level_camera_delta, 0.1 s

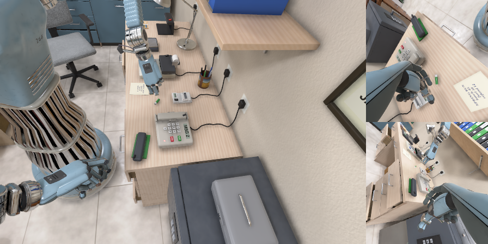R -214 604 201, 25 96 -16, 56 -1 83, 59, tips 16 51 128, 25 127 127, 6 126 127, -9 63 72, -21 61 63. L -77 641 719, 12 72 69, -33 -62 71, 32, tips 16 -65 127, 26 -113 127, 6 -113 127, -9 -63 72, -21 -61 63. Camera 759, 9 79 61, 99 -11 0

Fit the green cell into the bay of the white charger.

R500500500500500500501t500500500i500500500m500500500r500500500l501500500 L503511497488488497501t500500500i500500500m500500500r500500500l501500500
